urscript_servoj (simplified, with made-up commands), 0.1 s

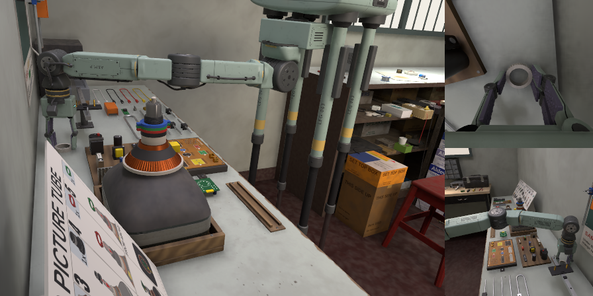R joints 7 94 97 42 82 89 -102, 842 -325 782, 0 0 -100, 81 -59 0, 48. Torso joints 591. Base. Camera 1225 697 1209, -68 -63 -38, -70 71 8
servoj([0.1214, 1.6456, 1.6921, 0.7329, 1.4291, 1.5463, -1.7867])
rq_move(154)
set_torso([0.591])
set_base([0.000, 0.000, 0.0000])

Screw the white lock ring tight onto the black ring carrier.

servoj([0.1196, 1.6538, 1.6894, 0.7350, 1.4259, 1.5539, -1.7958])
rq_move(165)
